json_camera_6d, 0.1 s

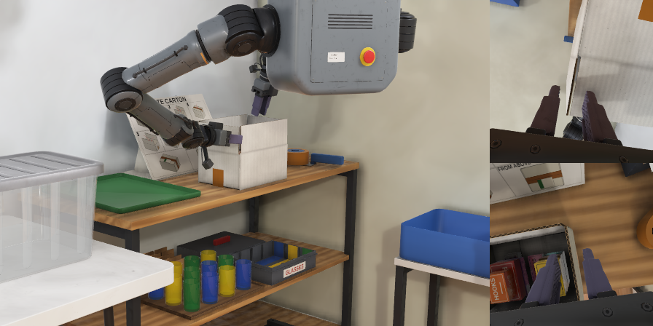R 51 -185 2724, -25 89 37, 63 -14 76, 32. L -36 -78 2427, 61 4 79, -78 -13 61, 32. Base. Camera 551, 1 -98 -19
{"right": {"position": [0.051, -0.185, 2.724], "rotation": [-0.734, -0.425, 0.529, 0.631, -0.140, 0.763], "gripper": 0.032}, "left": {"position": [-0.036, -0.078, 2.427], "rotation": [-0.124, 0.991, 0.051, -0.781, -0.129, 0.611], "gripper": 0.032}, "base": [0.000, 0.000, 0.000]}

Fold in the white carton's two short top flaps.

{"right": {"position": [0.047, -0.164, 2.731], "rotation": [-0.734, -0.426, 0.528, 0.631, -0.140, 0.763], "gripper": 0.032}, "left": {"position": [-0.031, -0.078, 2.432], "rotation": [-0.124, 0.991, 0.049, -0.784, -0.129, 0.607], "gripper": 0.032}, "base": [0.000, 0.000, 0.000]}
